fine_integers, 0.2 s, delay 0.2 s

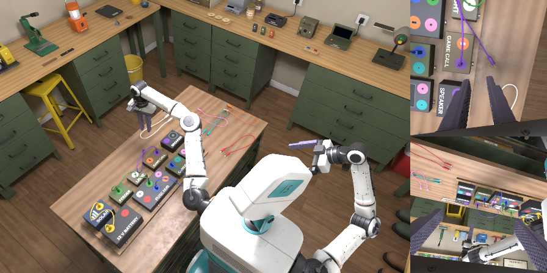R 382 21 381, -15 78 -61, -98 -19 0, 128. L 251 719 215, -7 -2 -100, -30 96 0, 28. Base. Camera -359 -79 1325, 52 36 -77, 58 -81 1
38154,2100,38085,-18577,15317,9071,12800,25105,71949,21460,4588,-30368,185,2801,0,0,0

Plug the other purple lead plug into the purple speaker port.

38194,2078,38064,-18578,15325,9070,12800,23056,74870,15991,10070,-32554,-1478,2801,20,1,-2
